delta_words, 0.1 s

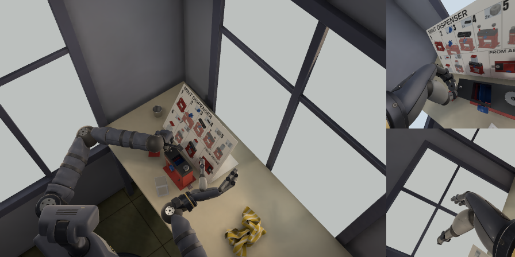R 86 1133 567, 31 -23 92, 95 0 -32, 96, tips 15 -12 123, 21 106 124, 4 106 125, -13 107 122, -28 104 102. L -119 1489 853, 0 100 0, -23 0 -97, 18, tips 15 -30 124, 24 -63 125, 6 -62 125, -10 -43 55, -22 -42 50. Base. Camera 1686, 0 84 54, 100 0 0

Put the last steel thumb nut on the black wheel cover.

R right 0 tipaway 0 L right 8 down 6 near 2 ccw 5 close 15t501487496i499508498m500506498r500500500l501500500 B500500500
